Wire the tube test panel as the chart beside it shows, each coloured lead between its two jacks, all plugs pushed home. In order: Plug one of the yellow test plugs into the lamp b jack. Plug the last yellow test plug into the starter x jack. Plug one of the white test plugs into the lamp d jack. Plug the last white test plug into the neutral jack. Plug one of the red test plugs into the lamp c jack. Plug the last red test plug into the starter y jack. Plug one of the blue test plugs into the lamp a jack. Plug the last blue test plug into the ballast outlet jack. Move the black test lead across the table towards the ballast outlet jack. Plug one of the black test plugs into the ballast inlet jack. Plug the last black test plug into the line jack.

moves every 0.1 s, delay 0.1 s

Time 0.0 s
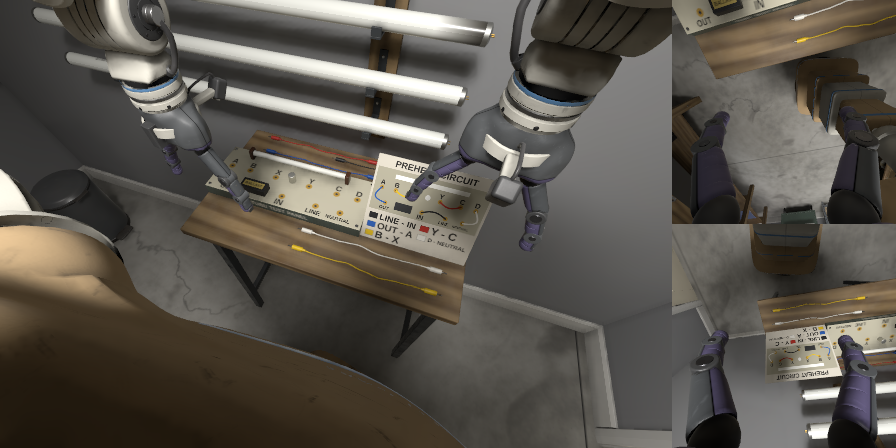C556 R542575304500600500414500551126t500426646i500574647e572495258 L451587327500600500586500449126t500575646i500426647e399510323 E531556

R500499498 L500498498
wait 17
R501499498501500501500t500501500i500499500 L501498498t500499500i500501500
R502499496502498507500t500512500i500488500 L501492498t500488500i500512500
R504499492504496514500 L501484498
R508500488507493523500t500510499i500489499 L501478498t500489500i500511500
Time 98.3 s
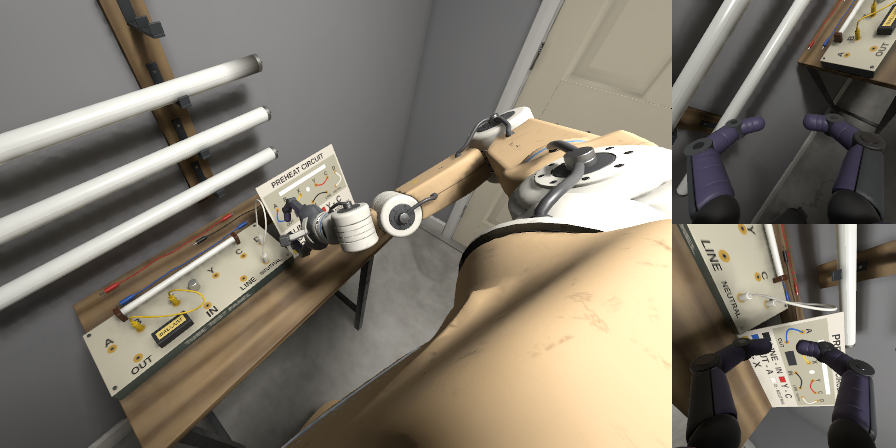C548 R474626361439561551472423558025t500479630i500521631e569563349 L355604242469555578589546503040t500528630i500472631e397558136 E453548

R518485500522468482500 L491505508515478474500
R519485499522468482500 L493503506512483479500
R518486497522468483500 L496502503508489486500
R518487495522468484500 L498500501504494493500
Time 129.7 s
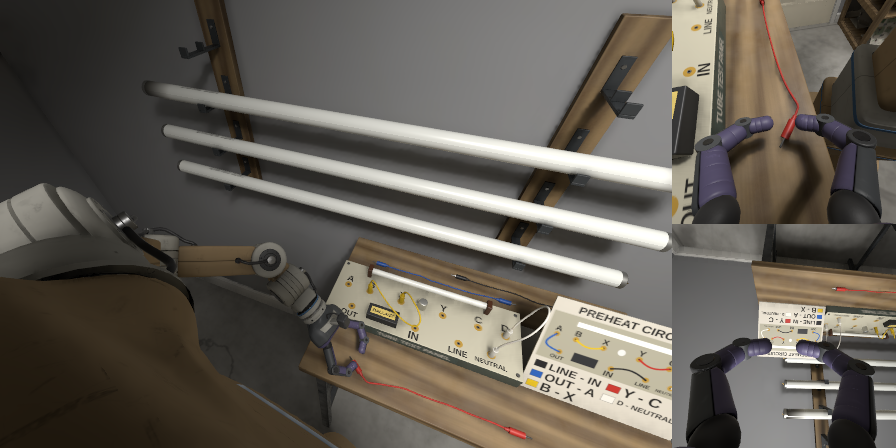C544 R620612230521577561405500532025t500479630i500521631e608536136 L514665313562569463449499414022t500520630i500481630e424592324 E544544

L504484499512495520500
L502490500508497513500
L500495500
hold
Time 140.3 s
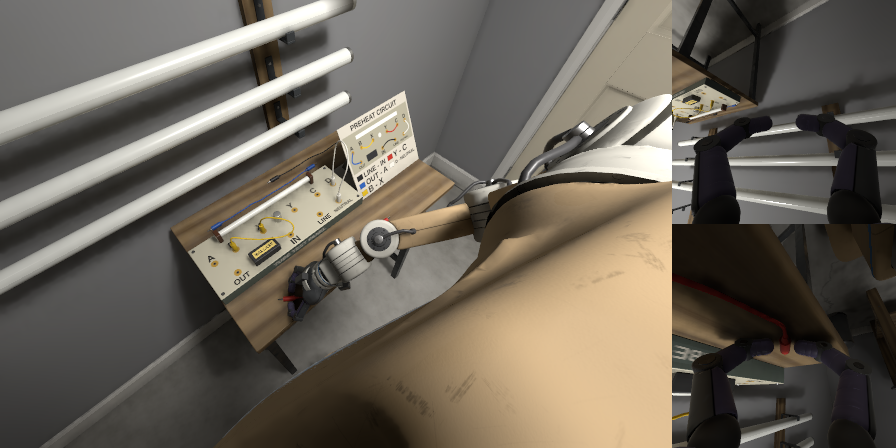C556 R472671312442581497506501400020t500481630i500518630e567596321 L381609236481576562404500470024t500521630i500480630e390530142 E458556

hold
Rt500505501i500496501
hold
Ri500496501
Rt500503500i500495500
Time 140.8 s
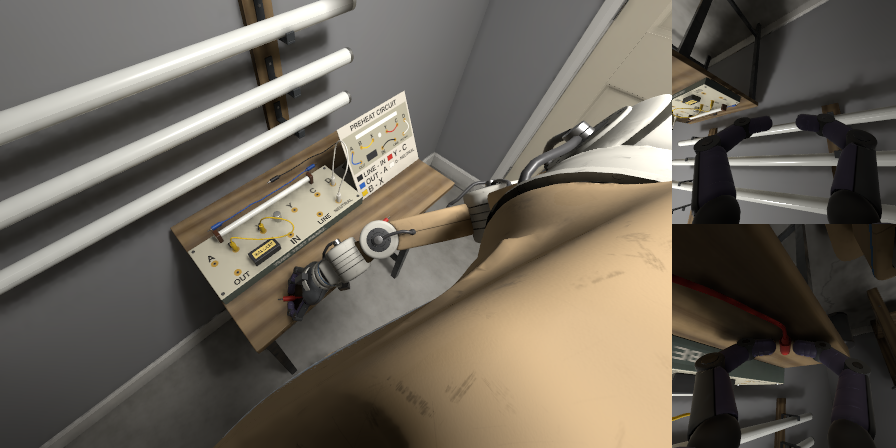C556 R472671312442581497506501400015t500485630i500516630e567596321 L381609236481576562404500470024t500521630i500480630e390530142 E458556

hold
Rt500502500i500495500
Rt500499500i500499500
Rt500501499i500496498
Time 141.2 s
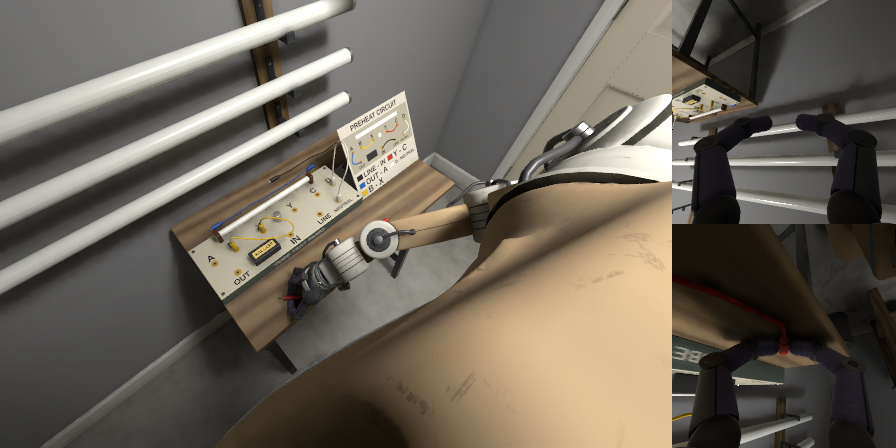C556 R472671312442581497506501400009t500487629i500512630e567596321 L381609236481576562404500470024t500521630i500480630e390530142 E458556

Rt500503498i500493496
Rt500504498
Rt500505498i500493497
Ri500493497
hold
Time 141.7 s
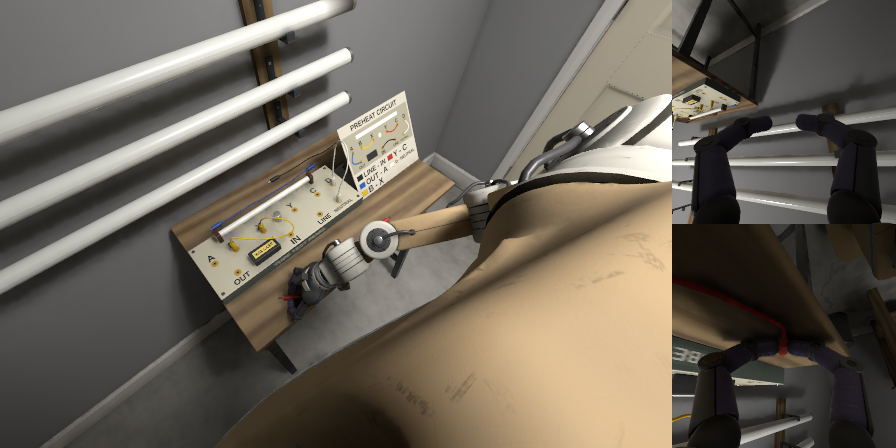C556 R472672312442581497506501400007t500487628i500511629e567596321 L381609236481576562404500470024t500521630i500480630e390530142 E458556

Ri500492497
hold
R502499500t500506497i500490495
R502493500t500511494i500483490
R502485503501500499500t500515491i500478485
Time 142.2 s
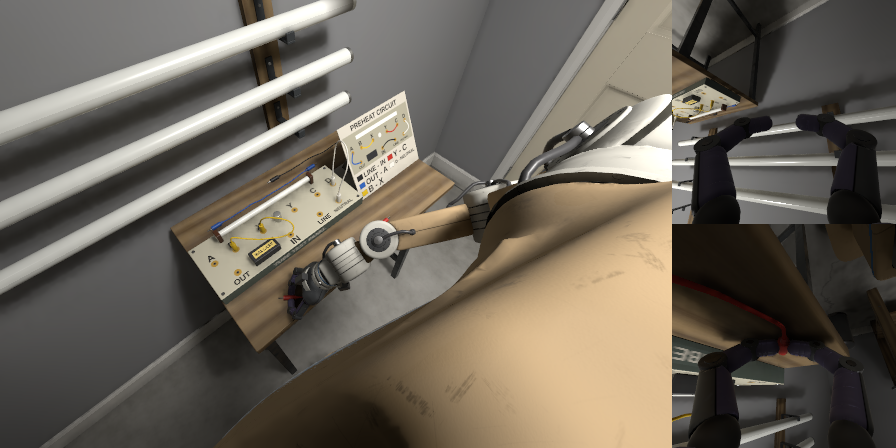C556 R473671312442582497506501400007t500487629i500511630e567596321 L381609236481576562404500470024t500521630i500480630e390530142 E458556

R500478514506497496500t500511494i500482489
R499476527512493493500t500508496i500486493
R499473539519490489500t500507496i500487493
R500470547523487486500t500509495i500485491
